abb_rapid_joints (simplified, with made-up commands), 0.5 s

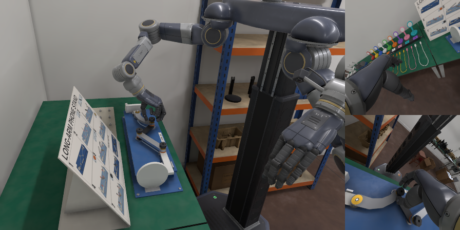R joints 48 83 -111 86 -62 87 57, 362 -213 97, 0 0 -100, -91 42 0, 34, tips 15 22 124, 24 71 125, 6 71 125, -10 41 64, -22 40 58. L joints 91 49 -41 123 65 -110 -1, 338 397 279, 0 0 -100, -100 0 0, 96, tips 15 12 123, 21 -106 124, 4 -106 125, -13 -107 122, -28 -104 102. Torso joints 619. Base. Camera 781 629 613, -47 -75 -47, -87 50 6
T_ROB_R: MoveAbsJ [47.6,83.3,-110.9,85.6,-62.4,87.0,57.4], v10, fine, tool0;
T_ROB_R: g_MoveTo 33.8;
T_ROB_R: Set_thumb [15.0,22.4,124.0];
T_ROB_R: Set_index [23.9,71.0,125.3];
T_ROB_R: Set_middle [6.1,71.4,124.9];
T_ROB_R: Set_ring [-10.0,41.0,64.1];
T_ROB_R: Set_little [-21.9,39.7,57.5];
T_ROB_L: MoveAbsJ [90.6,49.0,-40.8,123.0,64.7,-109.8,-0.7], v10, fine, tool0;
T_ROB_L: g_MoveTo 96.0;
T_ROB_L: Set_thumb [15.1,12.0,123.1];
T_ROB_L: Set_index [21.1,-105.7,124.2];
T_ROB_L: Set_middle [4.0,-106.2,125.3];
T_ROB_L: Set_ring [-12.5,-106.9,121.5];
T_ROB_L: Set_little [-28.1,-104.4,102.2];
Set_torso [619.1];
Set_base [0.0,0.0,0.0];

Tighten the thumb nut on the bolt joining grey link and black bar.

T_ROB_R: MoveAbsJ [31.0,87.5,-116.2,90.7,-78.9,98.2,21.2], v150, fine, tool0;
T_ROB_R: g_MoveTo 25.3;
T_ROB_R: Set_thumb [14.9,26.4,124.0];
T_ROB_R: Set_index [23.9,66.1,125.3];
T_ROB_R: Set_middle [6.1,67.1,124.9];
T_ROB_R: Set_ring [-10.0,40.0,65.6];
T_ROB_R: Set_little [-20.9,38.7,59.9];
T_ROB_L: MoveAbsJ [90.7,49.0,-40.7,123.1,64.8,-109.9,-0.7], v10, fine, tool0;
Set_base [0.2,-0.1,0.0];
